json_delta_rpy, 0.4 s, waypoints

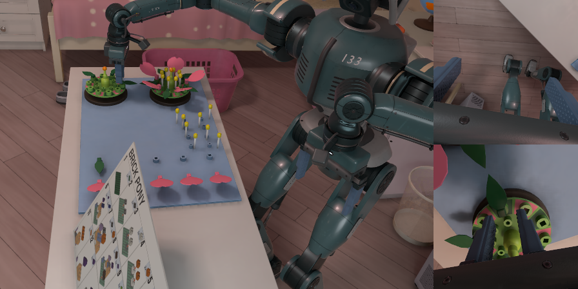R 380 -586 82, 0 0 -100, 63 77 0, 29. L 409 252 257, 0 0 -100, 0 -100 0, 110. Base. Camera 1037 584 858, -55 -57 -61, -77 63 10

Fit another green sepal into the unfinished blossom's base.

{"right": {"position": {"x": 20.6, "y": 44.4, "z": 22.5}, "rotation": {"roll": 0.8, "pitch": 0.6, "yaw": -36.1}, "grip": 0.38}, "left": {"position": {"x": 0.1, "y": 0.0, "z": -0.2}}, "base": {"forward": 0.1, "left": 0.0, "turn_left": 0.0}}
